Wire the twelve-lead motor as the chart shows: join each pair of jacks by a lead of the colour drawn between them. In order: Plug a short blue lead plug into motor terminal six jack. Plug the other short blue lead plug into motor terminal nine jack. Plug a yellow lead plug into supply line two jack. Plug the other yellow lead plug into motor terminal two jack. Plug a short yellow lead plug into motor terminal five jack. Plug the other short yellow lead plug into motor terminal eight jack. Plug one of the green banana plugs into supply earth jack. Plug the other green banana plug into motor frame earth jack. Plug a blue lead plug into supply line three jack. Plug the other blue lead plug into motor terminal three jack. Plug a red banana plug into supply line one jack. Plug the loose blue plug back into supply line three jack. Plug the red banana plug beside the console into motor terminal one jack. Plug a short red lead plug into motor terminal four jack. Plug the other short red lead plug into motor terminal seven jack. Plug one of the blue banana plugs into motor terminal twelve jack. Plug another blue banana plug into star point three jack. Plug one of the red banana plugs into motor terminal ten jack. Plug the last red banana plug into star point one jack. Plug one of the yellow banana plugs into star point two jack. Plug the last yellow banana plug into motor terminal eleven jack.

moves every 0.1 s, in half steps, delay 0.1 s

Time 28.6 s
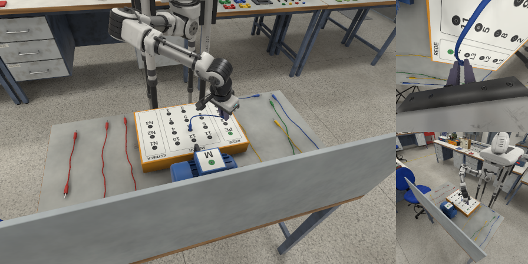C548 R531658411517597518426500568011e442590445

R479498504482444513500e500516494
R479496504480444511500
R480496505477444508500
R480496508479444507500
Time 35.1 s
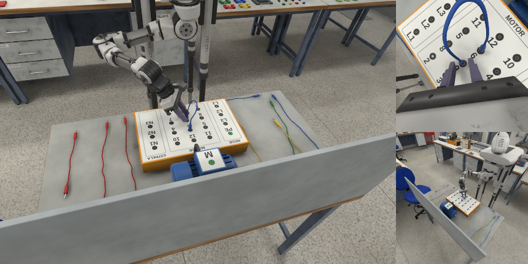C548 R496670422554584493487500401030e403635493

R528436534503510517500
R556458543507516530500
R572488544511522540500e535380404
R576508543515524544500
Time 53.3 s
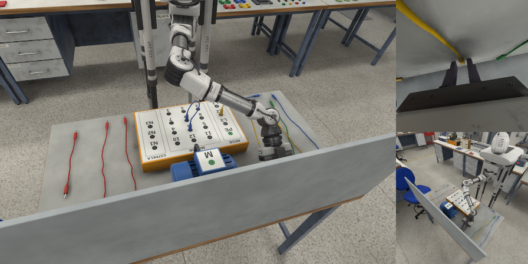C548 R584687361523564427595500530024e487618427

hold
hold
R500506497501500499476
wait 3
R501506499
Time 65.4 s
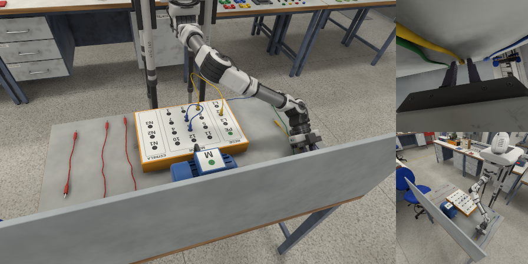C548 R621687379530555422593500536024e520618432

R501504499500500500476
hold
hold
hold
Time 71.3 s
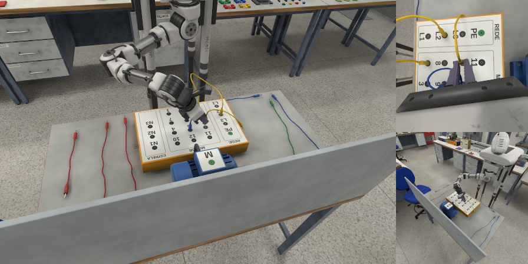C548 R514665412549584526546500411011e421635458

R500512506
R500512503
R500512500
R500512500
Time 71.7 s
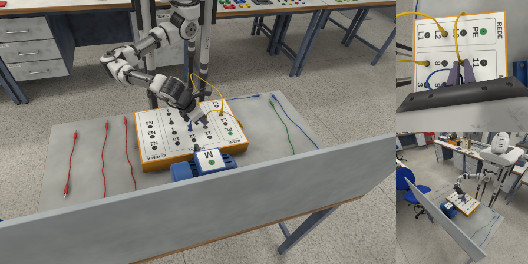C548 R514667413548584526546500411011e421636459

R500514500501500501500
R500516500
R499514499
R497514500
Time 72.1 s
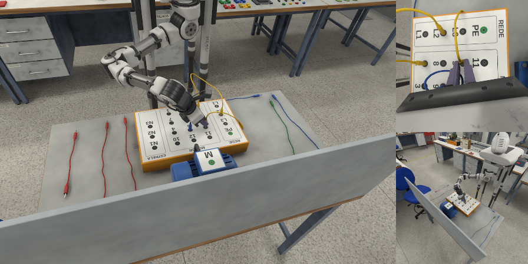C548 R515669413548583526546501411011e421637459

R497516500
R497516500
R499518501
R499520501
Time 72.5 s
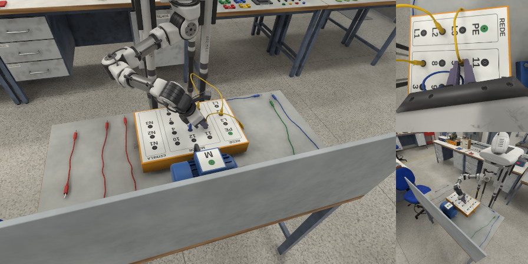C548 R515671413549583526546500411011e421639460

R497520500
R497524500e499500501
R501502499500500500500
R500502500500500503500
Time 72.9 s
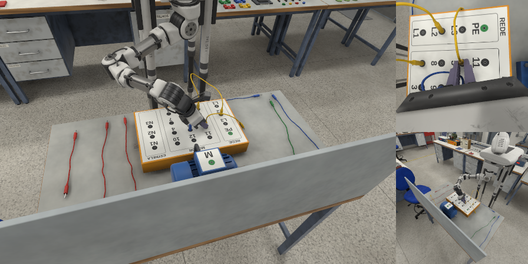C548 R515671413550583526546500411011e421639460

hold
hold
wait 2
R497502500500500503500
hold
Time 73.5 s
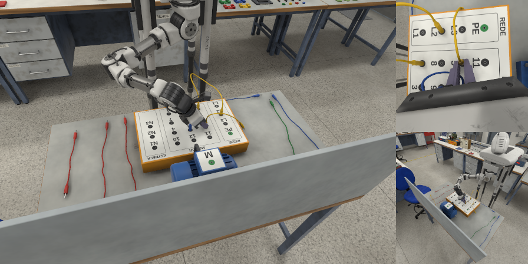C548 R515671413549583526546500411011e421639460

hold
R500500500500500500500
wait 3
R500500500500500500519
hold
hold
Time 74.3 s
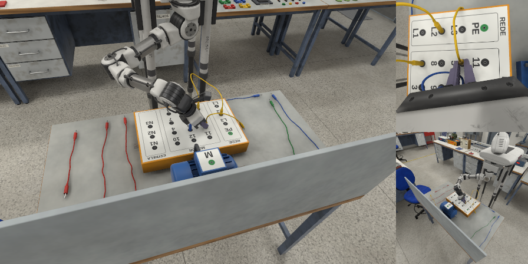C548 R515671413549583526546500411011e421639460

hold
hold
hold
R496492499
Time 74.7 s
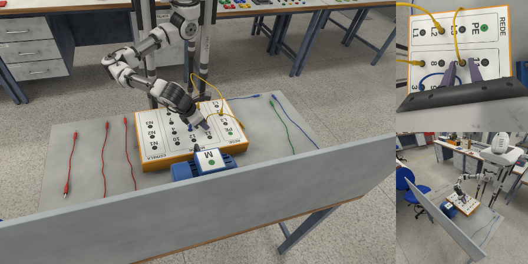C548 R515671413549583526546500411030e421639460

R487470496501498501500
R476440490
R468410484e494446491
R468394484499506501500e489436497
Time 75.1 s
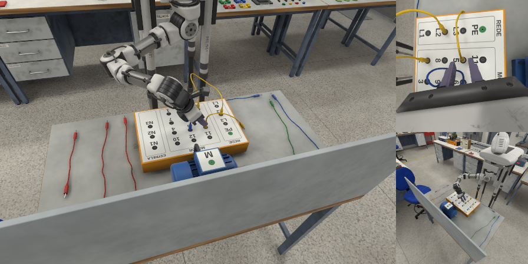C548 R512664411548583527547501412030e421636459

R479394490499522504500e484434507
R497410497500538508500e483438511
R523434509501550510500e484438513
R541462519504554510500e489450511
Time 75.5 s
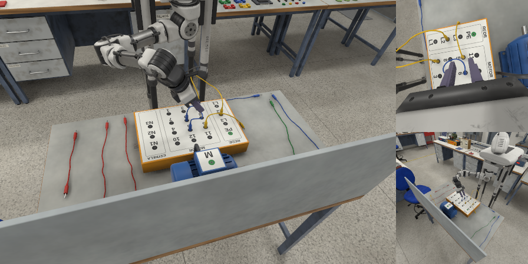C548 R509644410549586517530502405030e418623460

R551474523503556509500e491448511
R548488523504556510500e500444506
R545496523506556509500e504440504
R542494520507556510500
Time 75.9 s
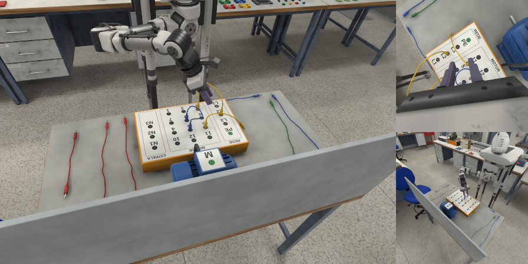C548 R518640414545589500491504400030e417612462

R542496520508558509500
R541500519510558507500
R541502519508558506500
R538500519510556504500e537428489
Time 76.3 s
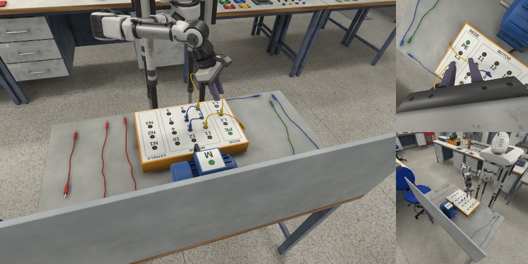C548 R526639418537592488453507412030e420599461

R538500519510556504500e541446479
R535500519513558504500e543468469
R537502517511558503500e546490461
R537500517513558502500e547494459
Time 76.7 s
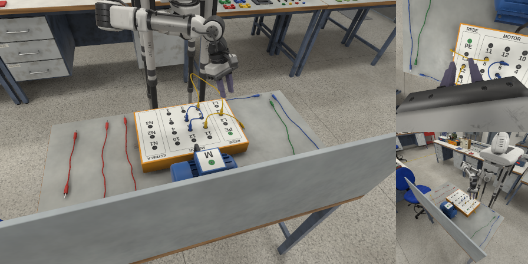C548 R533639422527594481422510438030e428588457

R537502517513558502500e550500457
R537500517513558499500e553500459
R537502517511558497500e553508459
R537502517511558497500e551510461
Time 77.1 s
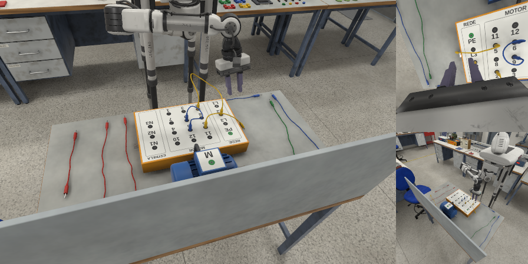C548 R541639425519596478404513474030e438587448

R538502519513558496500e554502467
R539504520511558494500e554508467
R539504520510560493500e554510469
R541506519510560493500
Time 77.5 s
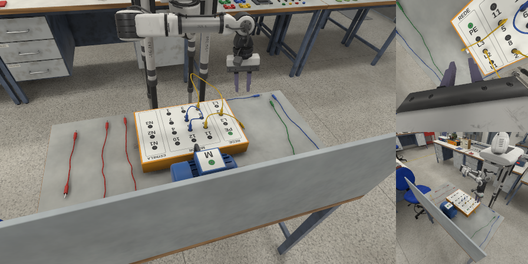C548 R549640429513597479402516514030e449588441

R544510519510558493500
R545514520509558492500
R545522520507558490500e554518475
R541534516504558490500e550530474
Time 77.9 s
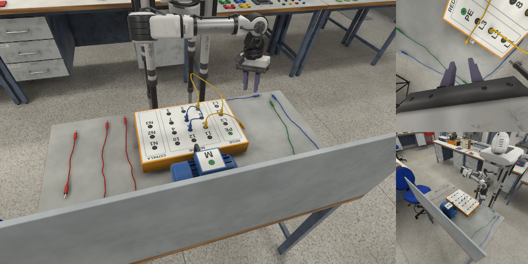C548 R557642433509597480417519553030e460587437

R531556509504556490500e538530479
R516578496503550492500e520526486
R497600486501534493500e500540489
R486608480501518496500e487550490
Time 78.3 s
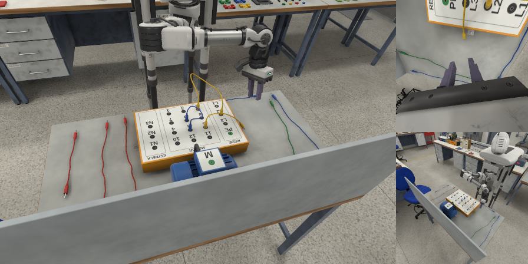C548 R562654434508597479443522579030e467593433

R483604480e483554491
R485586481e486546494
R487566487e489534497
R492544491e493522499
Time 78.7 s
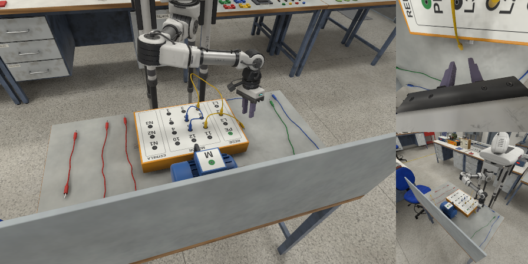C548 R559674430508597479447522582030e465603431

R497522497
hold
R500500500
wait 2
R493510490497506508494
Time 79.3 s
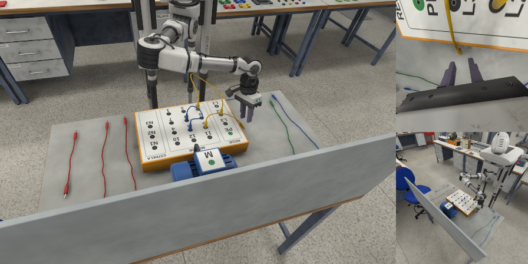C548 R558678429508597479447522582030e464606431

R485518481496510516500
R483524480497510514500
R486522486
R492514491
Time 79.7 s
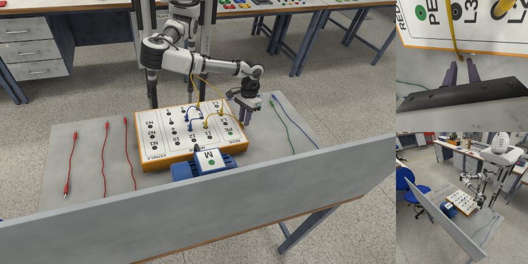C548 R556681426499597477450520584024e467605430

hold
hold
R500500500500500500476
hold
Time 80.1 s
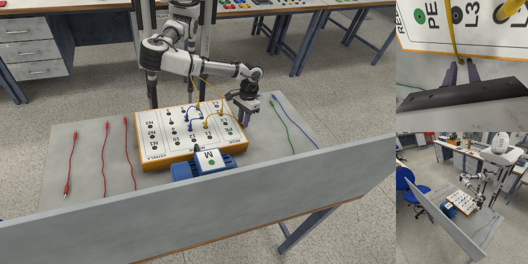C548 R555682425499597477450520584017e467607430

hold
hold
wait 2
R500474500
R500446500500498500500e496466507
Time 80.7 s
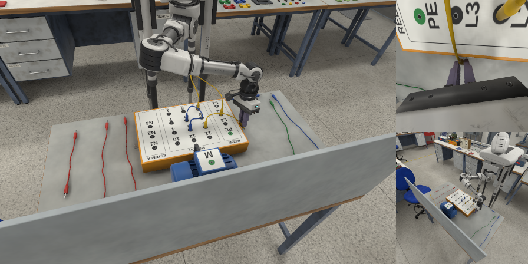C548 R555682425499597477450520584010e467607430

R499412499499492501500e490444513
R494394497499484504500
R489390494499470507500
R483404491497458508500
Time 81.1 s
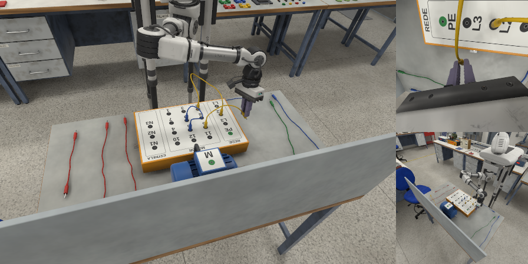C548 R555664425500597476443520580010e465598432

R476422490496450510500e464466521
R472438488496446510500e462474521
R469454488496444510500e459484521
R469464488493444510500
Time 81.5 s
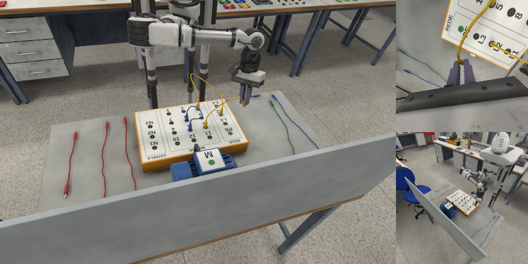C548 R550649423502597474418517555010e458591436

R470472493491444508500
R473476493490444507500
R475478494490444507500e456506521
R473478496490444507500e455506522
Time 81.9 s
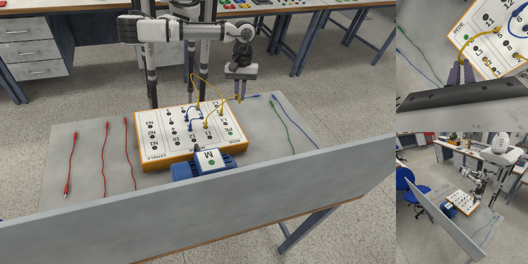C548 R544644421508595471403514519010e450591440

R470478498489444506500e449514525
R466482500489444506500e443522528
R466484500489444503500e443528531
R467484501489444503500e443534531
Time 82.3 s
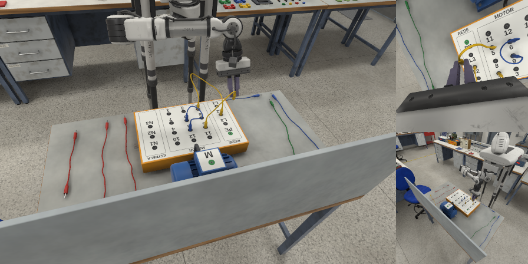C548 R538640421516594469403510479010e440594445

R466484503487444501500e443540533
R466484503489444500500e447542535
R465484504487444498500e447548538
R465484504489444497500e450554538
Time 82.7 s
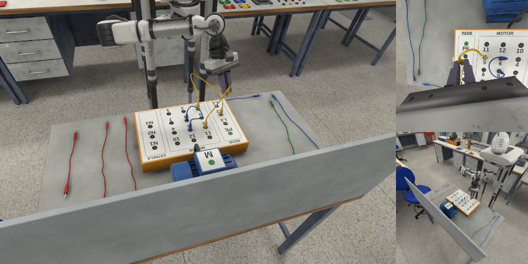C548 R531636421528591471418507443010e428601452

R460486505489444497500e454556539
R456486504490444496500e459558541
R452484505490446496500
R449484508489446494500
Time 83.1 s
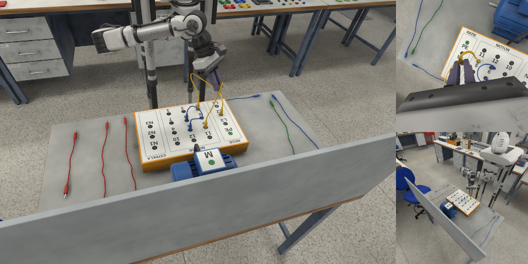C548 R523634422541589478446504416010e419612459

R446492511490446493500
R446504511493448493500
R459528512494454494500e484570532
R474556511494462494500e493570530
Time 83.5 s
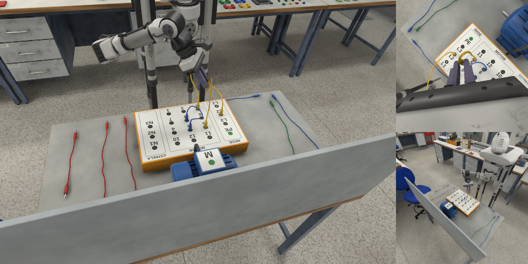C548 R513633424551585490479501402010e413626467

R489584508497476497500e498576530
R496598504e501574533
R500602503e500564534
R500594503e500556534
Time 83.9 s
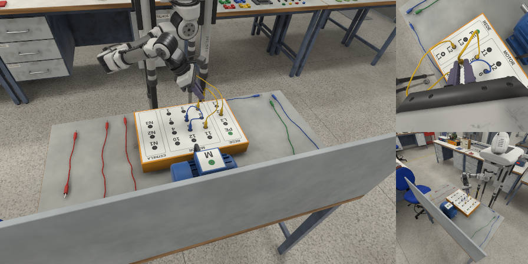C548 R511650426554584497494500400010e413641473

R500572500e501544527
R500552500e503532520
R499528499
R500512500
